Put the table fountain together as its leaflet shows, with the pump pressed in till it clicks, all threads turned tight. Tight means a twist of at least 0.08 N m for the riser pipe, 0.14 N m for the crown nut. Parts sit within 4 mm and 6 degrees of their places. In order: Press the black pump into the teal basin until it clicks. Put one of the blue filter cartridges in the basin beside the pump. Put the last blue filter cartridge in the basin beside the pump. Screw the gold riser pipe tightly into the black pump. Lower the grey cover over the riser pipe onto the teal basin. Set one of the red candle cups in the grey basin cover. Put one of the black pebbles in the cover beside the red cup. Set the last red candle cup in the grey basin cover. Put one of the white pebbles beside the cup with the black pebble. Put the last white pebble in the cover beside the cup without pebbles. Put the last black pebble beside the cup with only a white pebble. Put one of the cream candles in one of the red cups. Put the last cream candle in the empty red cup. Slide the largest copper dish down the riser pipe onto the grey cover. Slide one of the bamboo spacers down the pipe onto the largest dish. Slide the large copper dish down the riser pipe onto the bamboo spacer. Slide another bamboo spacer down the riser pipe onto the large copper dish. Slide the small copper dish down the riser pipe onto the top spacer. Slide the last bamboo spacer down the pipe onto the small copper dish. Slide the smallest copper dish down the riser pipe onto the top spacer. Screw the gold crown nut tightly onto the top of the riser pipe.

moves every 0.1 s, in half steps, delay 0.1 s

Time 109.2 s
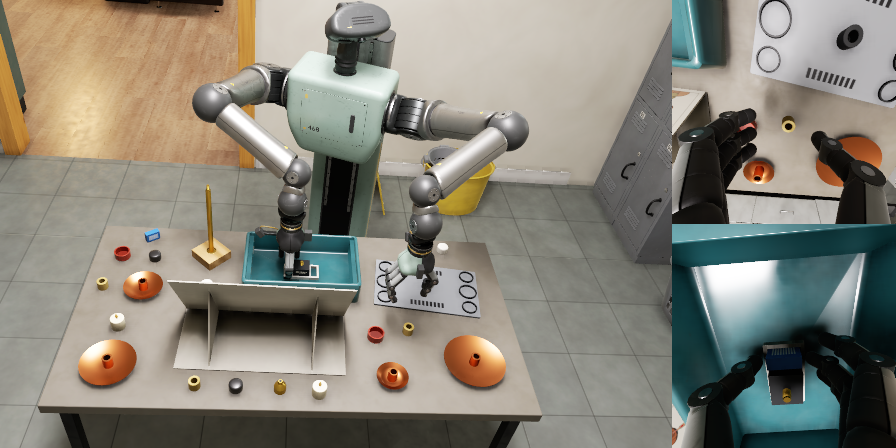C539 R496792557500600502494499600059t500461645i523549647m500538647r477550647e440688592 L576773520501600500600499508063t500541645i523460647m500461647r477460647e624676571

R501470503500502500500i500503500r500502500
R499446502500504500500i500499500r500499500
R495428506500508500500t500498500i500498500r500498500
R480432524500512500500i500497500r500497500
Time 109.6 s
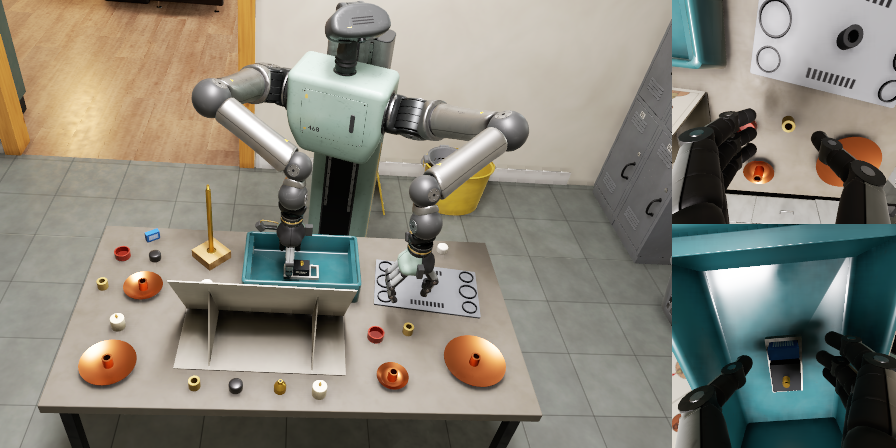C539 R496783557501600501496499600074t500453645i523553647m500545647r477553647e438682595 L576773520501600500600499508063t500541645i523460647m500461647r477460647e624676571

R458448542500516500500i500497500r500497500
R433468565502520501500i500497500r500497500e426476547
R416484582500526500500i500497500r500497500e416470564
R409498587500530500500i500497500r500497500e413472574
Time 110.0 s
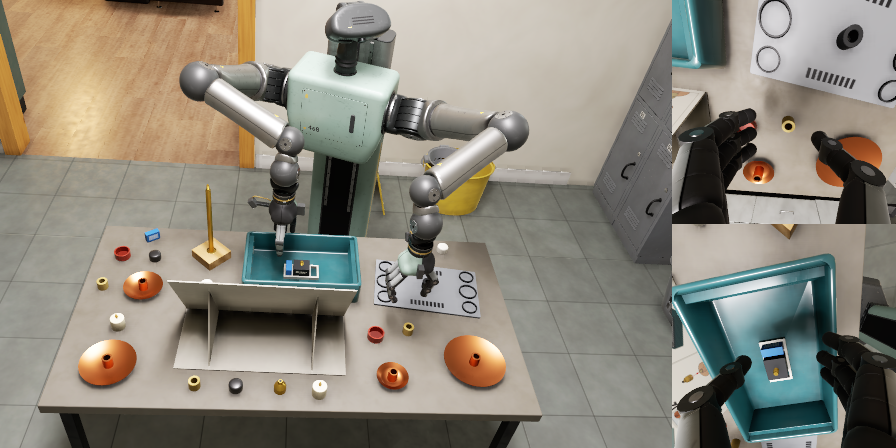C539 R485773567500600501509499600075t500453645i523550646m500545647r477550647e423675606 L576773519500600500600499508063t500541645i523460647m500461647r477460647e624676571

R406502588502532501500i500497500r500497500e411488579
R402506584502532501500i500497500r500497500e409506583
R398508573500532500500e412516591
R389508560500534500500
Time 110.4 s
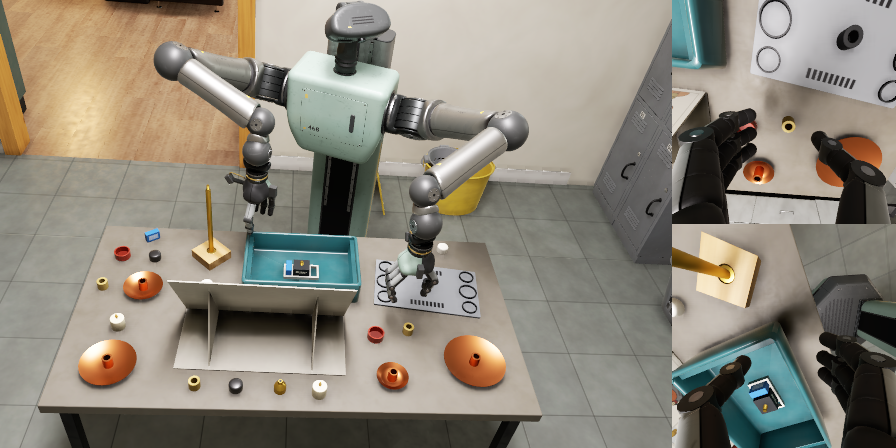C539 R464773585500600501533499595076t500452645i523547646m500545647r477547647e403675625 L576773520500600500600500508063t500541645i523460647m500461647r477460647e624676571

R385508545502534501500
R381508527502534501500
R377508512501534503500e449534587
R376506496499532502500e466530570
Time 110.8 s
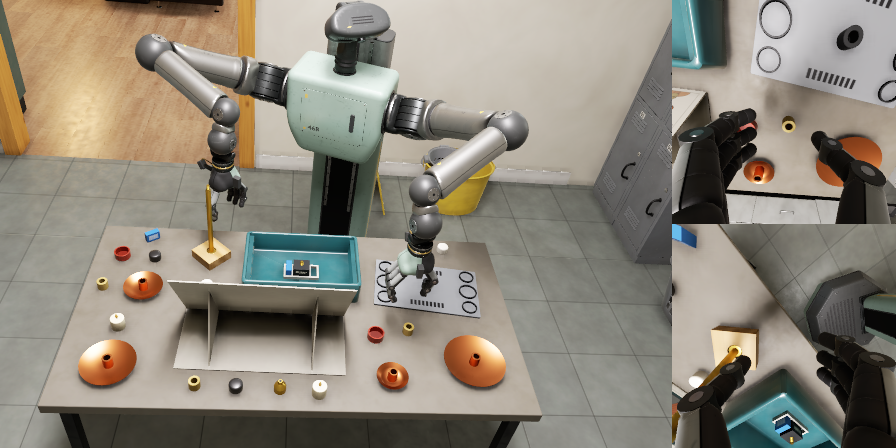C539 R439775593501600501556499583076t500452645i523546646m500546647r477546647e389683646 L576773520501600500600499508063t500541645i523460647m500461647r477460647e624676571

R375506482499532502500e477524553
R377508474499530502500e486518533
R379506470499528502500
R386506469499524502500
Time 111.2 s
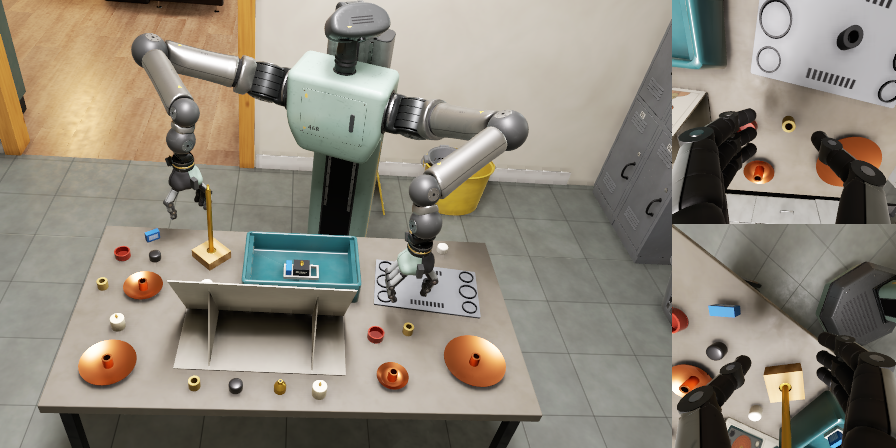C539 R412776589501600500573499568076t500452645i523546646m500546647r477546647e385688655 L576773520501600500600499508063t500541645i523460647m500461647r477460647e624676571

R399508474499518502500
R429516481499512502500
R461520488498508504500
R485514495
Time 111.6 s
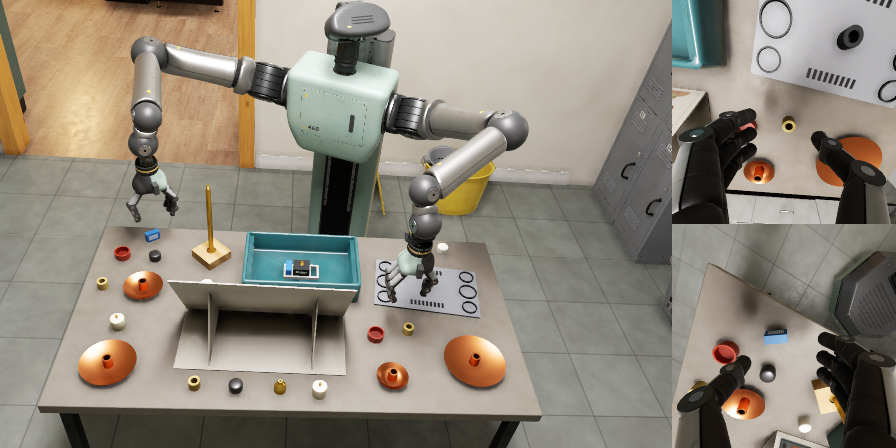C539 R394779585501600500581499558076t500452645i523546646m500546647r477546647e384691655 L576773520501600500600499508063t500541645i523460647m500461647r477460647e624676571

R496506498499500502500
hold
hold
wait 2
R502498501
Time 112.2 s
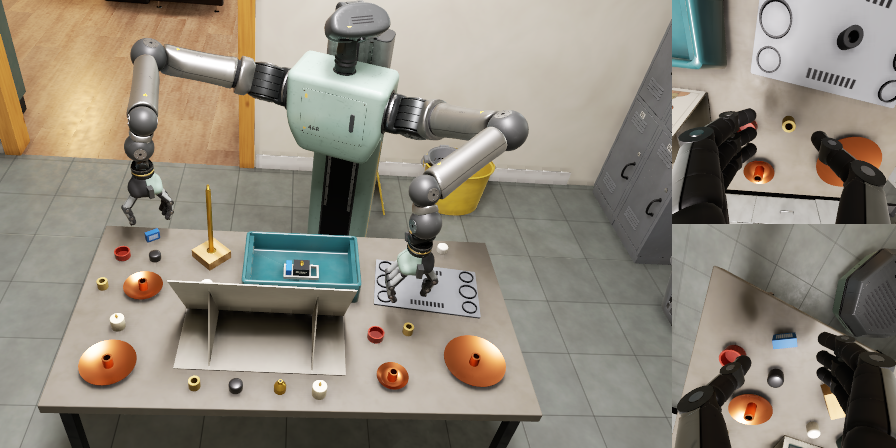C539 R392780584500600500582500557076t500452645i523546646m500546647r477546647e384691654 L576773520501600500600499508063t500541645i523460647m500461647r477460647e624676571

hold
R502500501
hold
hold
R502526501t500502500i500496500m500497500r500497500
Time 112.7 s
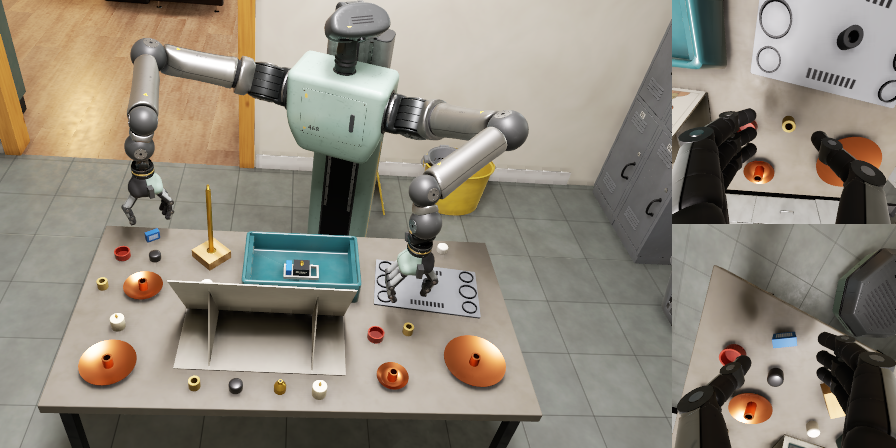C539 R393780584500600500582500558076t500452645i523546646m500546647r477546647e384691654 L576773520501600500600499508063t500541645i523460647m500461647r477460647e624676571

R504550500500498500500t500506500i500493500m500494500r500493500
R504556500t500509500i500490500m500491500r500490500e501512485
R503546499t500510500i500489500m500489500r500489500
R503536499t500511500i500488500m500488500r500488500
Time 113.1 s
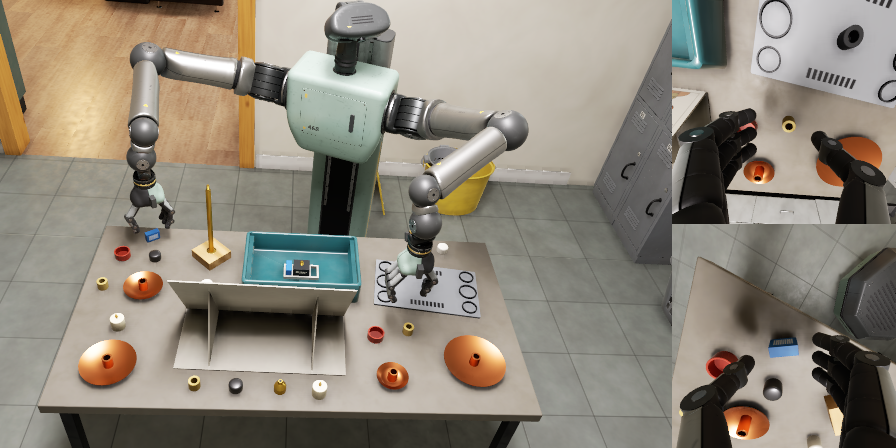C539 R393790584500600500581500558060t500459645i523537647m500537647r477537647e384693652 L576773520501600500600499508063t500541645i523460647m500461647r477460647e624676571

R502530501t500511500i500488500m500488500r500488500
R502522501t500511500i500495500m500494500r500495500
R501512503t500505500i500495500m500495500r500495500
R501506503t500505500
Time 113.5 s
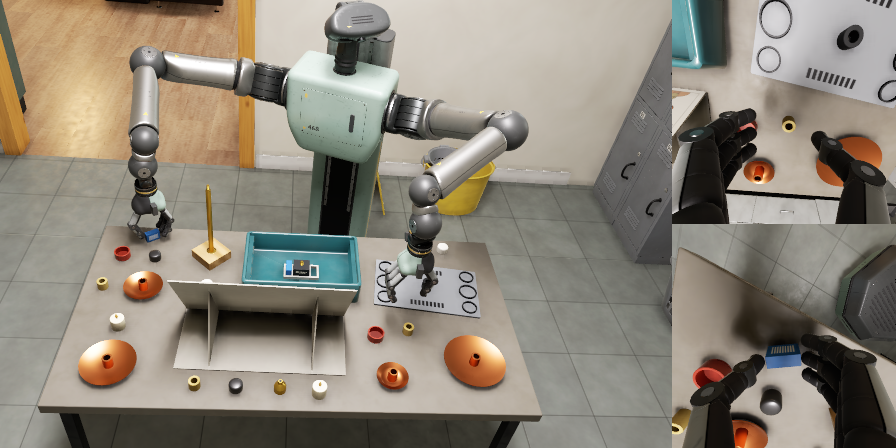C539 R393795584500600500581500558039t500470645i523528647m500527647r477528647e384695651 L576773520501600500600499508063t500541645i523460647m500461647r477460647e624676571

Rt500504499i500497500m500496499r500497500
Rt500510497i500495499m500493498r500495499
Rt500515495i500493498m500490497r500492498
Rt500512497i500495499m500491498r500494499
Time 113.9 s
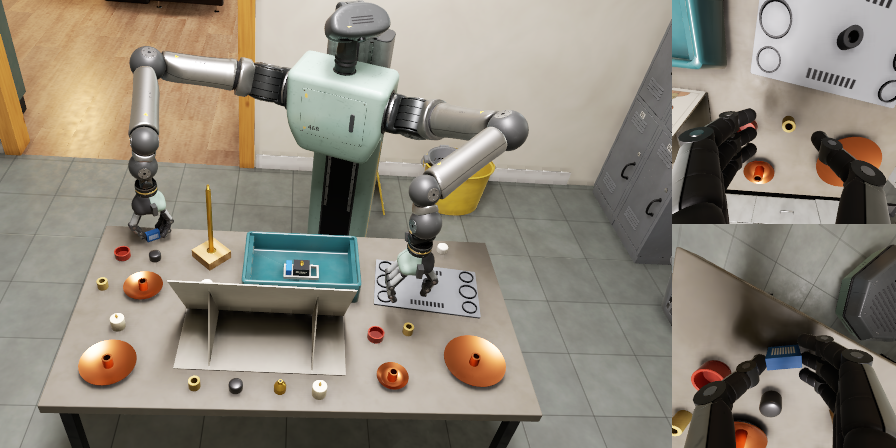C539 R393795584500600500581500558035t500474644i523522646m500527647r477522646e384695651 L576773520501600500600499508063t500541645i523460647m500461647r477460647e624676571

Rt500509498
Rt500504499m500491498r500501500
Rt500502500i500502501m500492499
Rt500501500i500508501r500508501
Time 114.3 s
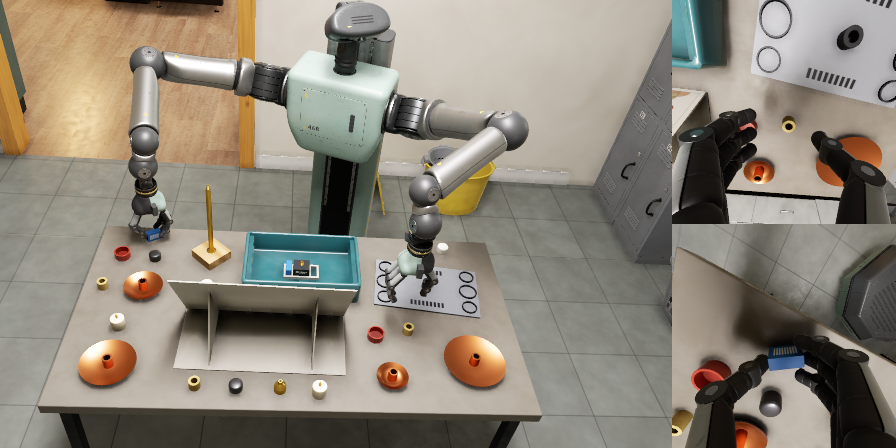C539 R393795584500600500581500558036t500475644i523520646m500528647r477520645e384695651 L576773520501600500600499508063t500541645i523460647m500461647r477460647e624676571

Ri500509502r500509502
Ri500508501r500509501
Rt500504499i500508501m500494499r500508501
Ri500507500r500507500
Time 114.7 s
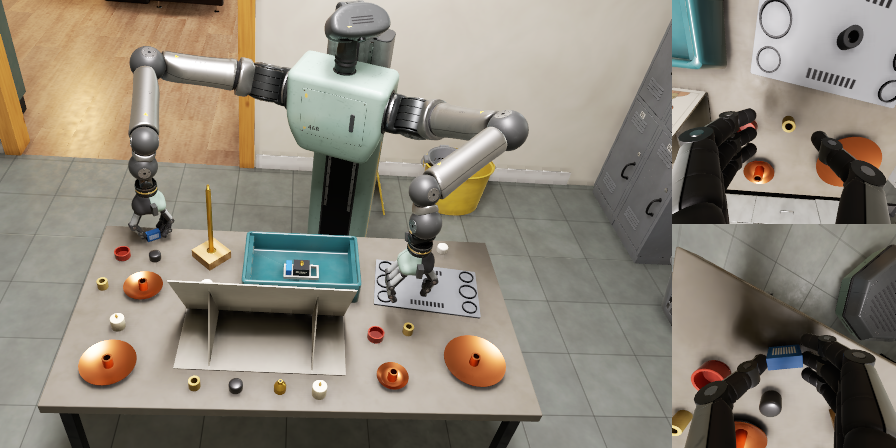C539 R393795584500600500581500558036t500473645i523530647m500527647r477530647e384695651 L576773520501600500600499508063t500541645i523460647m500461647r477460647e624676571

Ri500507500r500507500
Ri500507500r500507500
hold
hold
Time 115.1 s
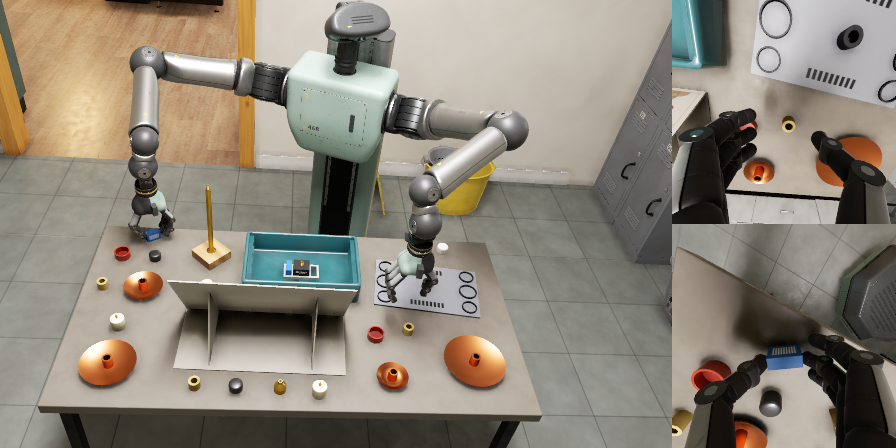C539 R393795584500600500581500558036t500473645i523538647m500527647r477538647e384695651 L576773520501600500600499508063t500541645i523460647m500461647r477460647e624676571

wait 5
R499502502
hold
hold
hold
R501486503 L507508512t500504500i500497500m500496500r500497500e516516503
R505468503 L516516528e531528508
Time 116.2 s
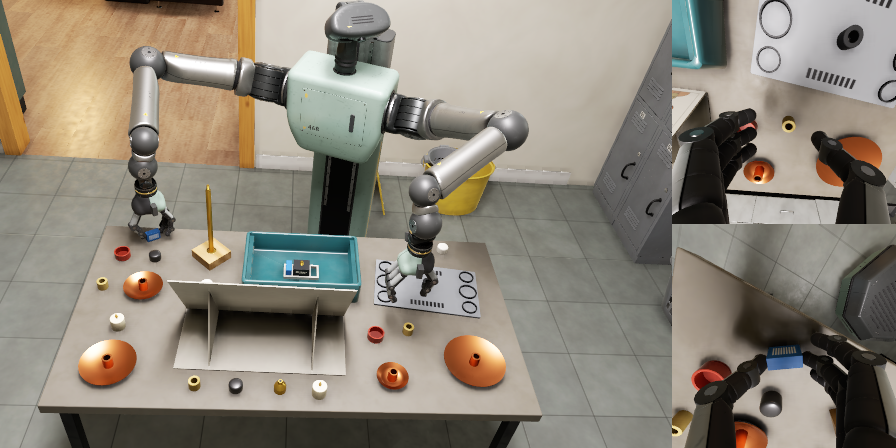C539 R393793584500600500581500558036t500473645i523538647m500527648r477538647e384695651 L577774521501600500600499508066t500542645i523459647m500459647r477459647e625678571

R520458510 L527532542t500503500m500497500
R539456516 L532542549
R568464530 L527540542
R595470542e504480511 L518532531
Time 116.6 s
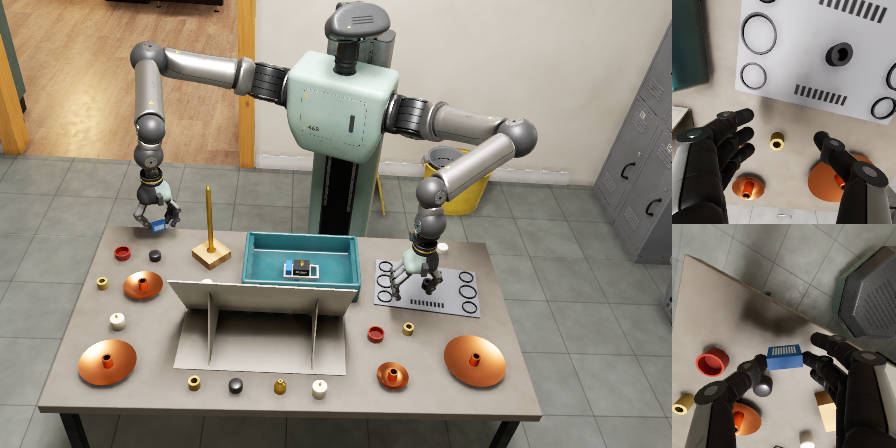C539 R404784588500600499581500558036t500473645i523539647m500527648r477538647e384693655 L582781530501600500600499508069t500544645i523458647m500457647r477458647e634684575

R609474546e505478503 L509518518
R613474546
R616476536503500499500
R620474522
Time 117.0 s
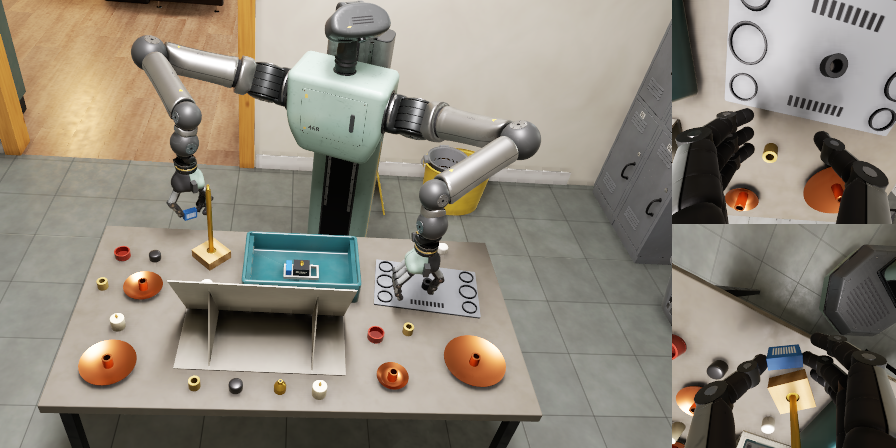C539 R425779596499600499581501558036t500473645i523539647m500527648r477538647e385688653 L583783532501600500600499508069t500544645i523458647m500457647r477458647e636685576

R622472501e536454426
R620472480e552448410
R611474458e563454402
R606474438e574462398
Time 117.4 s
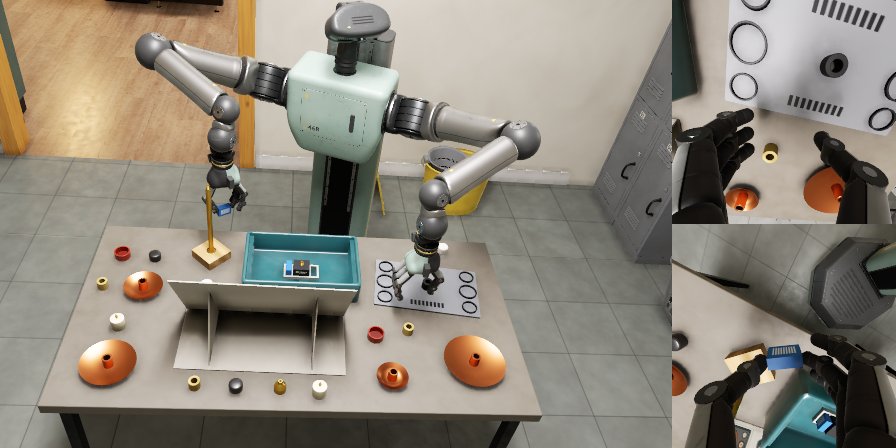C539 R450773592499600500581501558036t500473645i523539647m500527648r477538647e396678635 L583783531501600500600499508069t500544645i523458647m500457647r477458647e636685576

R597474423e577468404
R586476417e578476416
R578478420e576482430
R570480429
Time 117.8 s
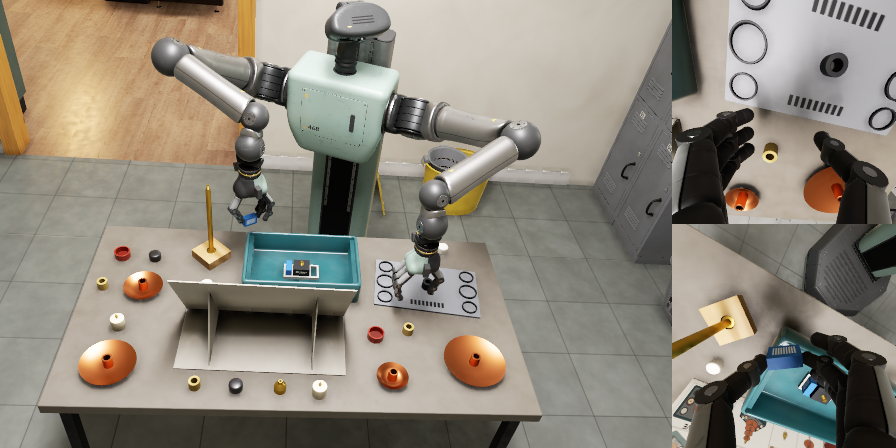C539 R471767573500600501581500558036t500473645i523539647m500527648r477538647e413672616 L583783531501600500600499508069t500544645i523458647m500457647r477458647e636685576

R552488447
R535494464
R518498482
hold
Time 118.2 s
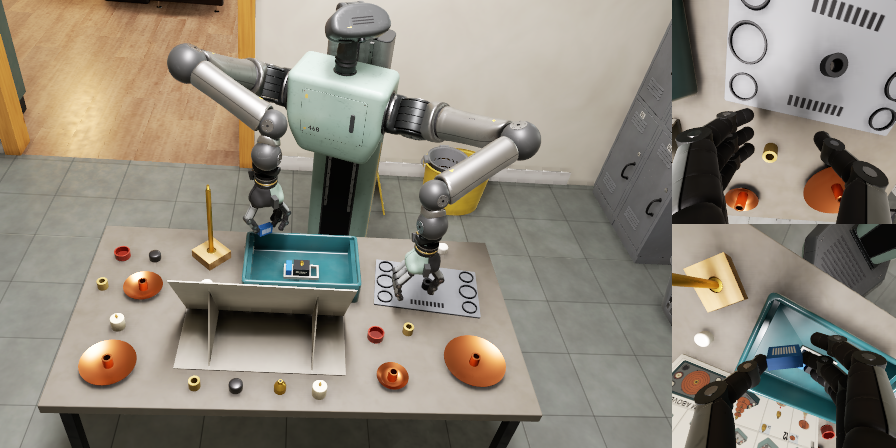C539 R478765566500600501581500558036t500473645i523539647m500527648r477538647e422671609 L583783531501600500600499508069t500544645i523458647m500457647r477458647e636685576

hold
hold
hold
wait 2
R496500503
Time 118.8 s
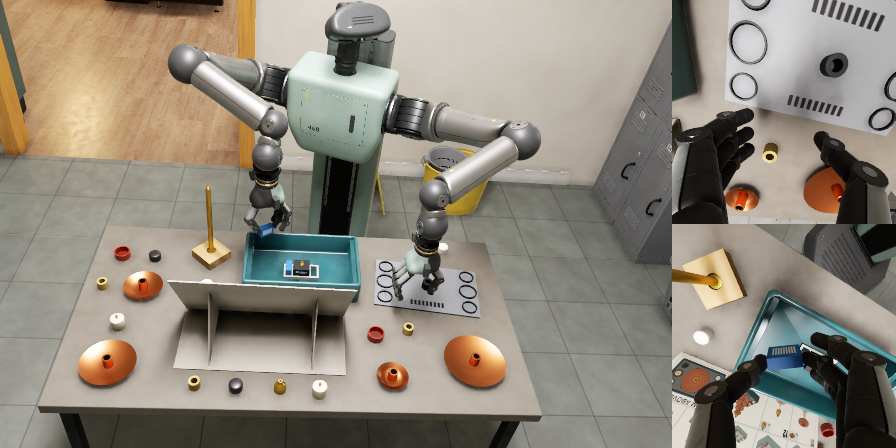C539 R478765566500600500581500558036t500473645i523539647m500527648r477538647e422671609 L583783531501600500600499508069t500544645i523458647m500457647r477458647e636685576

hold
R499502502
hold
R501500503
R499492502e502488501 L499492502e500490500
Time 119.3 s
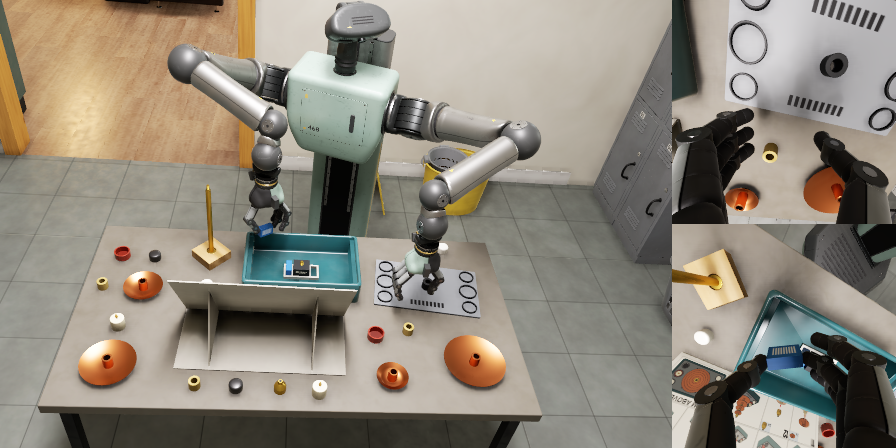C539 R477765566500600500581500558036t500473645i523539647m500527648r477538647e422671609 L583783531501600500600499508069t500544645i523458647m500457647r477458647e636685576

R499478502e502474501 L499478502e500474500
R499462502e500462500 L499462502e500462500
R501452503e499456502 L499450502e501456503
R499452502e501456503 L499452502e501456503
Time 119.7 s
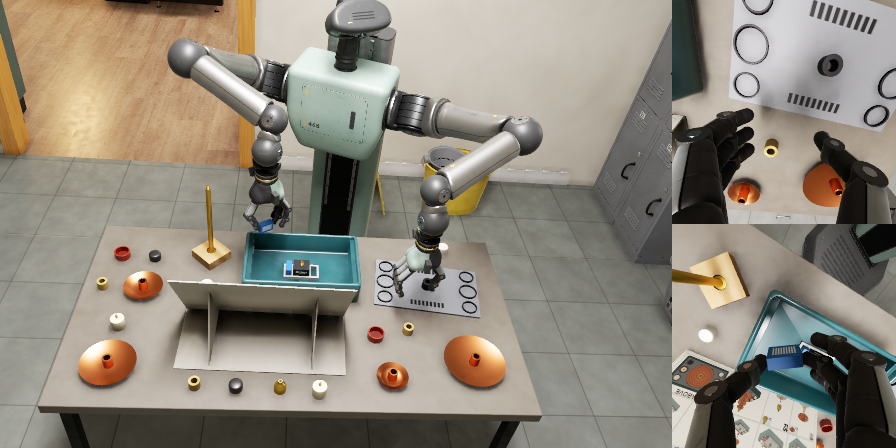C539 R477759566500600500581500558036t500473645i523539647m500527648r477538647e422664610 L583776531500600500600500508069t500544645i523458647m500457647r477458647e636678576

R499458502e500460500 L501460503e500460500
R499462502e501460498 L501462503e500460500
R501462503e501460498 L499460502e500460500
R501460503e500460500 L499460502e500458500
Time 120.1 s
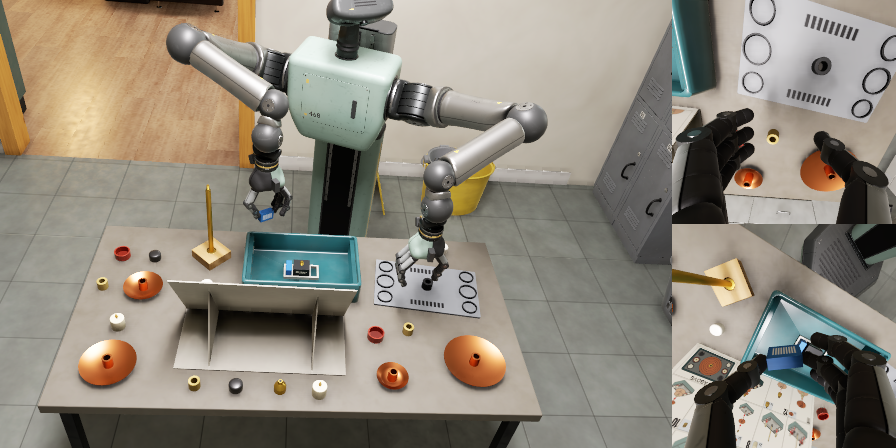C539 R477749565500600500581500558036t500473645i523539647m500527648r477538647e422655610 L583767531500600500600500508069t500544645i523458647m500457647r477458647e636669576

R498462504e500462500 L499462502e500460500
R498470504e499466497 L499468502e499464497
R499482502e500474496 L499482502e499472497
Le499486497
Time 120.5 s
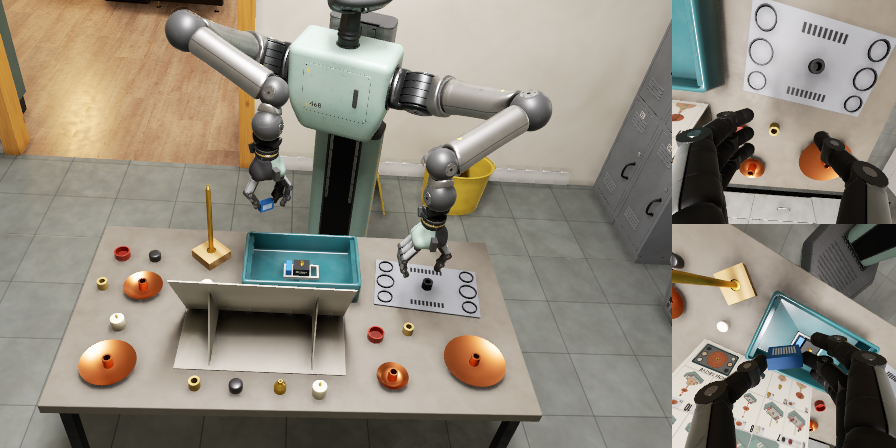C539 R477741566500600500581500558036t500473645i523539647m500527648r477538647e422647609 L583759531500600500600500508069t500544645i523458647m500457647r477458647e636662576

hold
hold
hold
hold
E491500
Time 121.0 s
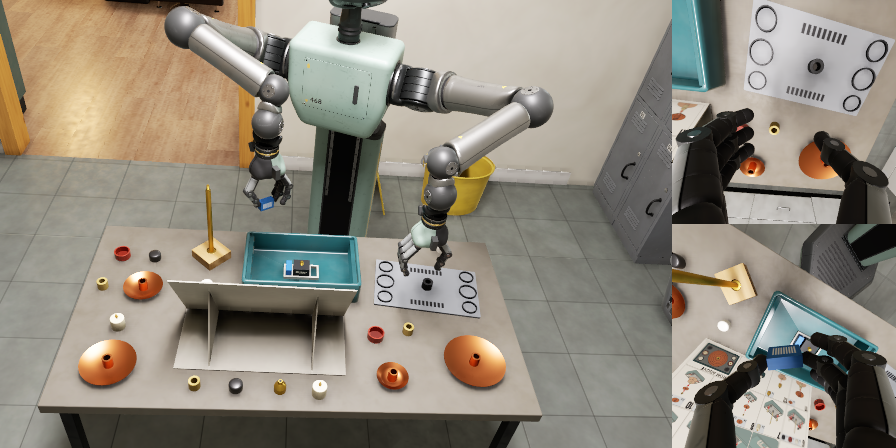C539 R477741566500600500581500558036t500473645i523539647m500527648r477538647e422647609 L583759531501600500600499508069t500544645i523458647m500457647r477458647e636662576

E467502
E433503
E400505
E376506
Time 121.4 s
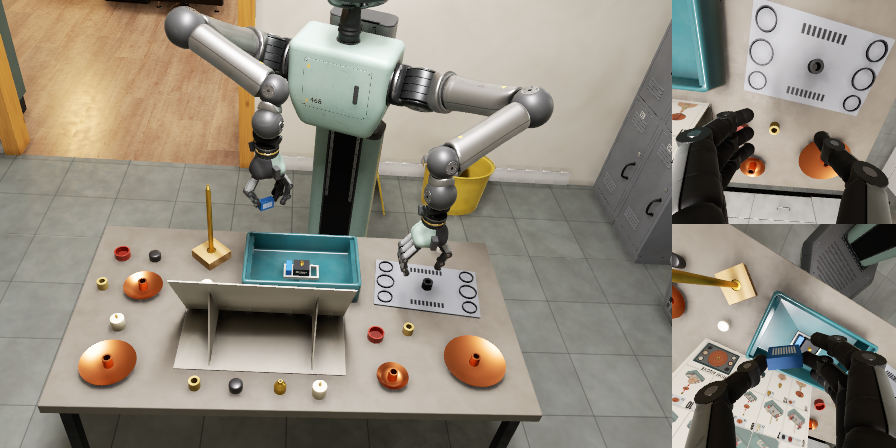C539 R477741566500600500581500558036t500473645i523539647m500527648r477538647e422647609 L583759531500600500600500508069t500544645i523458647m500457647r477458647e636662576

E367506
E374506
E398505
E432503
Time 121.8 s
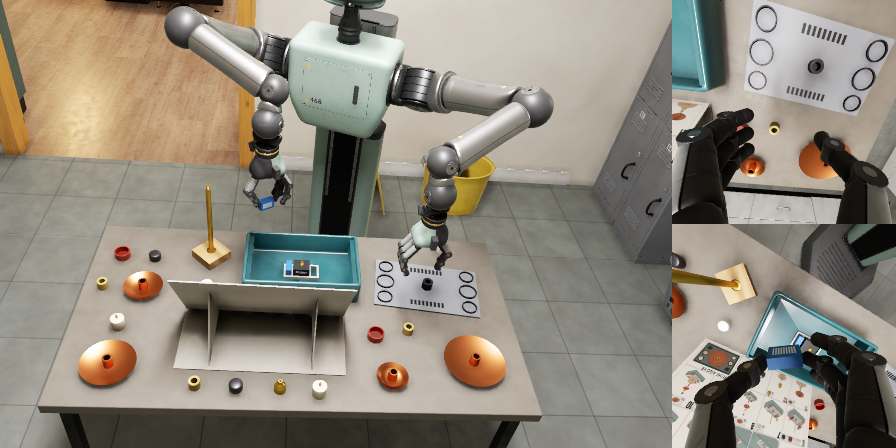C539 R477741566500600500581500558036t500473645i523539647m500527648r477538647e422647609 L583759531500600500600500508069t500544645i523458647m500457647r477458647e636662576

hold
hold
hold
hold
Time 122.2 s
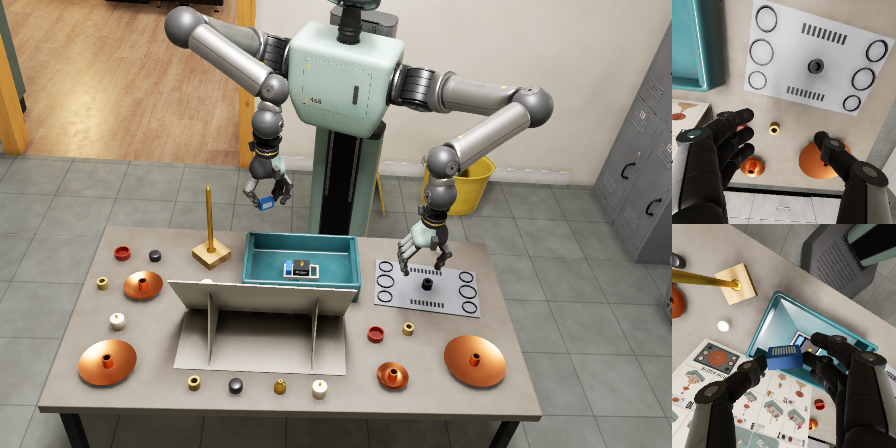C539 R477741566500600500581500558036t500473645i523539647m500527648r477538647e422647609 L583759531500600500600500508069t500544645i523458647m500457647r477458647e636662576

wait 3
Lt500503501i500494501m500497501r500494500
Lt500512503i500477500m500489502r500477500
Lt500520502i500462496m500478501r500466497
Lt500527499i500456488m500474499r500452486
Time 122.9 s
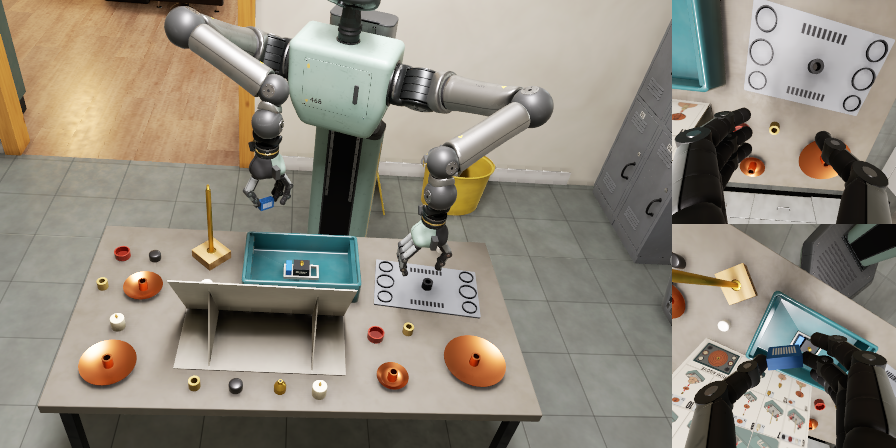C539 R477741566500600500581500558036t500473645i523539647m500527648r477538647e422647609 L583759531500600500600500508083t500551647i523444648m500450648r477444648e636662576

Lt500520498i500468488m500480498r500462483
Li500482490r500478488
Lt500506498i500488491r500493494
Li500495496r500496496
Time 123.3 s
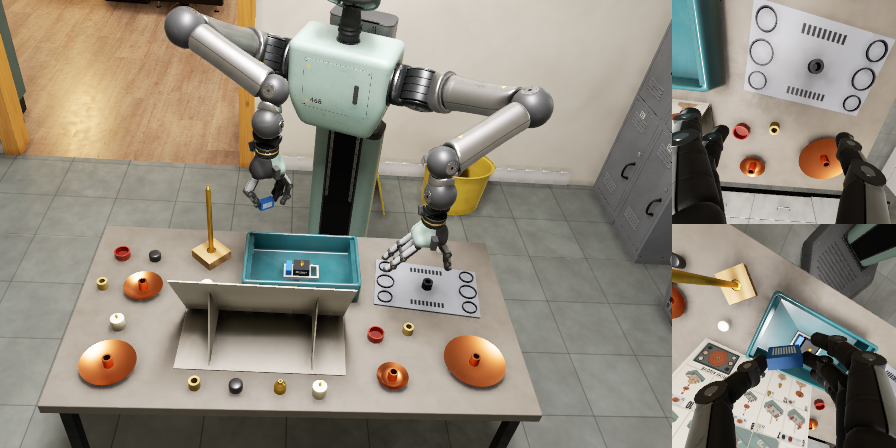C539 R477741566500600500581500558036t500473645i523539647m500527648r477538647e422647609 L583759531500600500600500508126t500573646i523404635m500427647r477402633e636662576

Lt500501500i500493494r500496496
R509508500500494500500 L504504509501518502500t500497500m500504500
R523518498500486500500 L511510519507546506500t500492500m500508500e517518508
R548538493500472500500 L516518525511568508500t500490500m500510500e519526509
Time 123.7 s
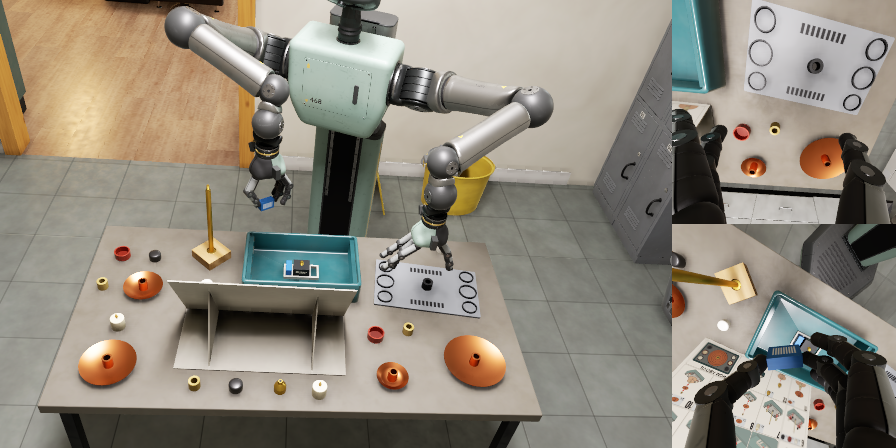C539 R479742565500600501579500561036t500473645i523539647m500527648r477538647e424648608 L584760532500600501600500499126t500572645i523399631m500429647r477398629e637663577

R569560487500456500500 L519524526511582510500t500490499m500510499
R579574485498442501500 L516526525511588515500t500491499m500510499
R583578483497432499500 L515522522510588517500t500493500m500510500e513520505
R585580484499430498500 L513520523509588520500t500494500m500510500e510522502
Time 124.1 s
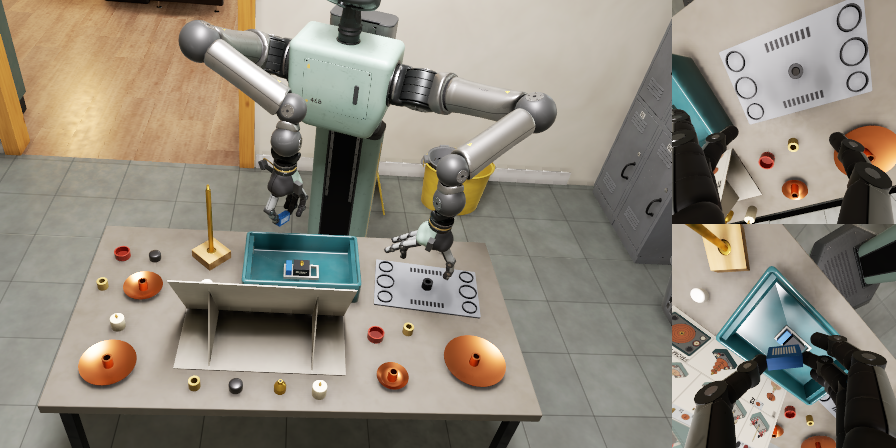C539 R494755562500600500553500585036t500473645i523539647m500527648r477538647e439654597 L587764538494599512580512442101t500561645i523399630m500442646r477398629e641668578

R584578485499432498500 L513520523508588521500t500494500m500511500e504512500
R574576487497440499500 L515522522505590524500t500493500m500512500e502508499
R557570489497452499500 L513520523504588527500t500492500m500510500e504514500
R535562495497470499500 L513520523505586529500t500492500m500505500e506520499
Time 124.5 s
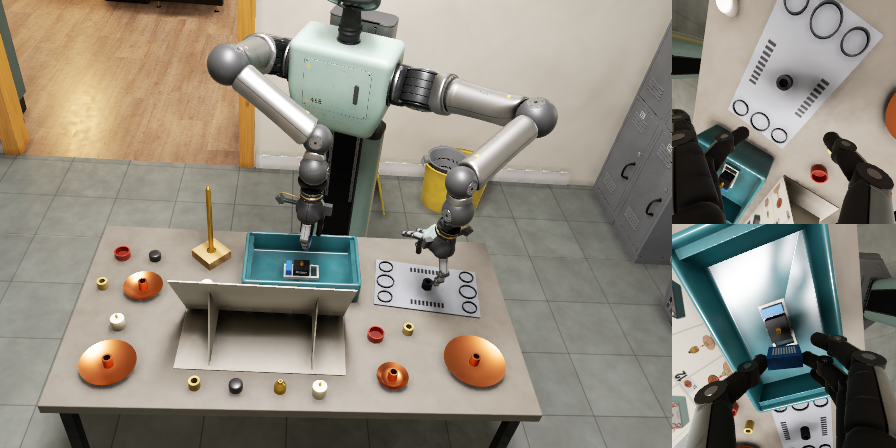C539 R511772559500600501508499600036t500473645i523539647m500527648r477538647e456663589 L590769542489597523525525407081t500554645i523399630m500455647r477398629e642671579

R513552499499488498500 L512520521504586531500t500492500m500503500e500514496
R500532500499496498500 L512522521503584534500t500491500e494508492
R496514502 L514522524500584538500t500501500i500499499m500505500e495514494
L516524525499584540500m500501500e504518498
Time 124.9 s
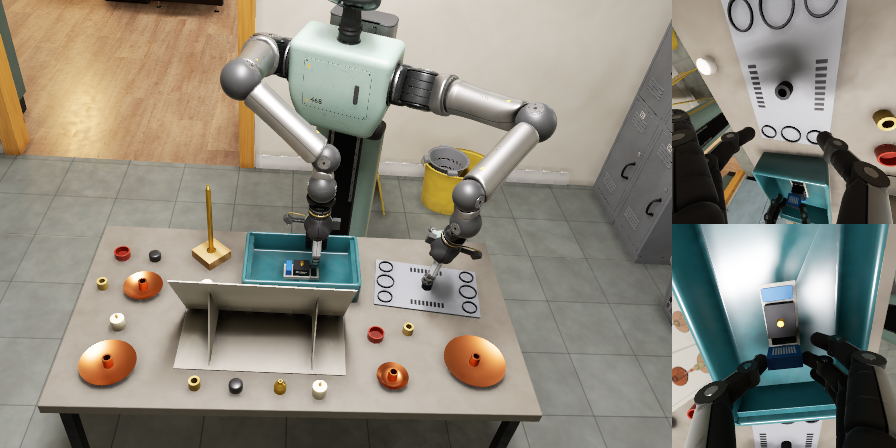C539 R514781558501600500498500600036t500473645i523539647m500527648r477538647e458668587 L593773547484592535458526413069t500546645i523399630m500459647r477398629e642674578

R500500504 L516526525497582541500t500501500
L513530523498570538500t500496499
L509534515499554531500i500498498e495522489
L505528511499534521500t500496500
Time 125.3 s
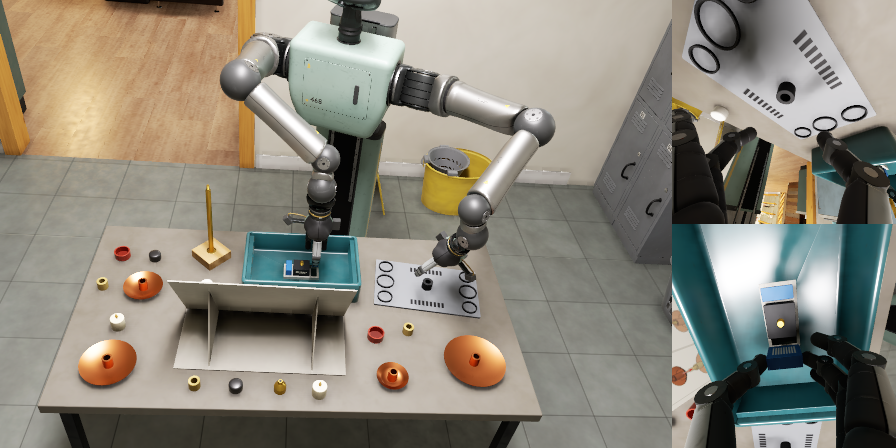C539 R514781558501600500498500600036t500473645i523539647m500527648r477538647e458668587 L597780552480587546412504453067t500545645i523399631m500460647r477398629e641678576

L501512506499514507500m500504500
Lt500492499i500501500m500513498r500503503
Lt500498500i500497497m500499500r500499500
hold
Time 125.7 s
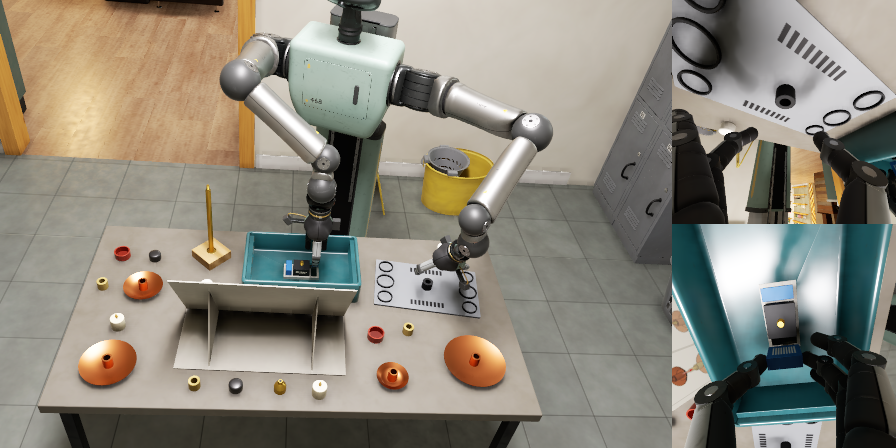C539 R514781558501600500498500600036t500473645i523539647m500527648r477538647e458668587 L597781553480586547409501459055t500540645i523402633m500467646r477398630e641679576

Li500497498r500499499
Li500497498
R498502501501500502500 Li500497497
R498508501504502503500
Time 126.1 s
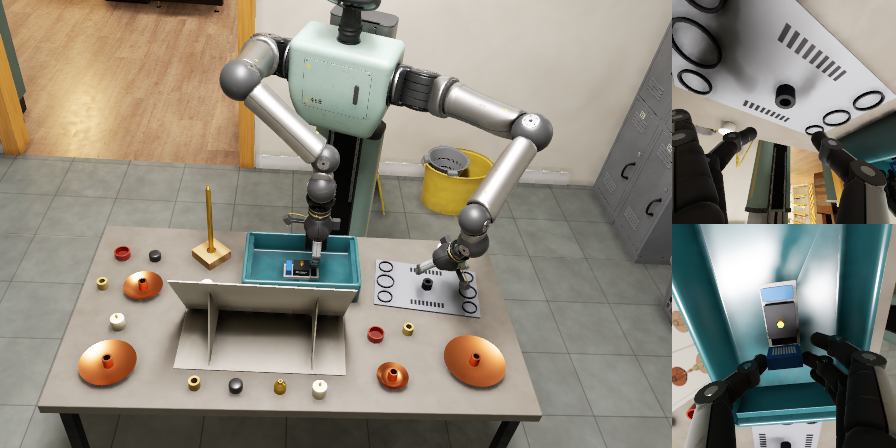C539 R514781558500600500498500600036t500473645i523539647m500527648r477538647e459668587 L597781553480586547409501459063t500541645i523399631m500460647r477398629e641679576

R500520500504502503500 Li500497498
R500544500 Li500496497
R499558503501500502500 Li500498498
R498544501
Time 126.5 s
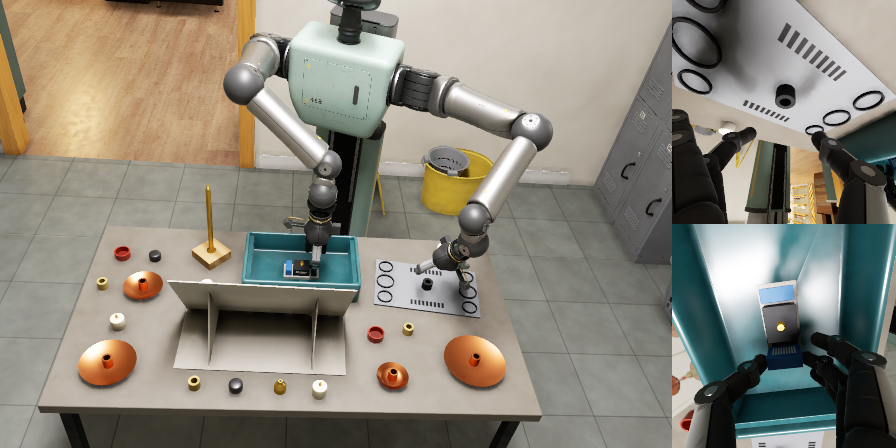C539 R514788558499600502499498600036t500473645i523539647m500527648r477538647e462674586 L597781553480586546409501459063t500541645i523397629m500460647r477398629e641679576

R498522501
R499508503 Li500498498
R499506503
hold
